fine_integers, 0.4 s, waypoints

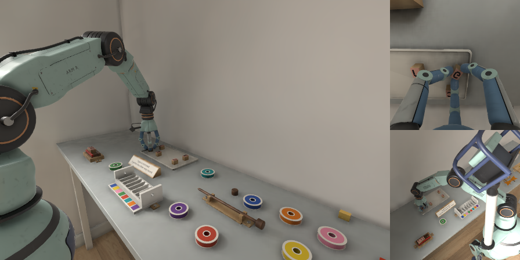R 479 381 29, 0 -1 -100, 45 89 -1, 21, tips 0 -13 147, 19 10 147, -19 10 147. Base. Camera 48 -498 372, 62 74 -26, 76 -65 -2
47872,38060,2902,-7312,-30532,180,2132,0,-1271,14651,1892,1017,14675,-1923,1024,14679,0,0,0

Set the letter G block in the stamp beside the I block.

47833,38089,3102,-7313,-30532,181,323,0,-688,14333,864,512,14250,-845,519,14253,7,-18,0
